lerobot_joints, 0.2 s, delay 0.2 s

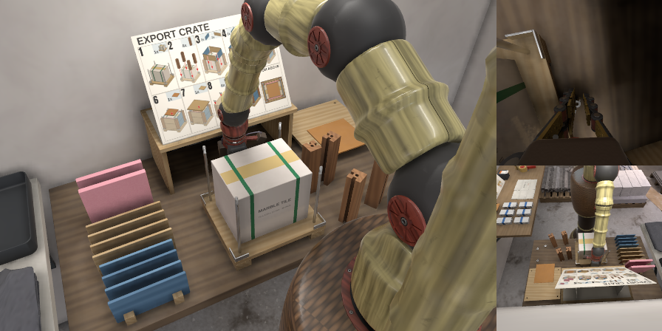R joints 18 63 27 61 -2 21 -80, 691 -222 36, 11 -5 -99, 89 -44 12, 17. Torso joints 408. Base. Camera -40 346 917, 57 -48 -67, -67 -75 -3
{"j1.pos": 18.3, "j2.pos": 62.9, "j3.pos": 27.3, "j4.pos": 61.1, "j5.pos": -2.1, "j6.pos": 21.2, "j7.pos": -79.9, "grip.pos": 13, "t1.pos": 408.1, "forward.pos": 0.0, "left.pos": 0.0, "turn_left.pos": 0.0}

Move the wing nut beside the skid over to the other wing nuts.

{"j1.pos": 18.3, "j2.pos": 63.1, "j3.pos": 27.3, "j4.pos": 61.0, "j5.pos": -2.0, "j6.pos": 21.3, "j7.pos": -79.9, "grip.pos": 0, "t1.pos": 408.2, "forward.pos": -0.1, "left.pos": 0.1, "turn_left.pos": 0.0}
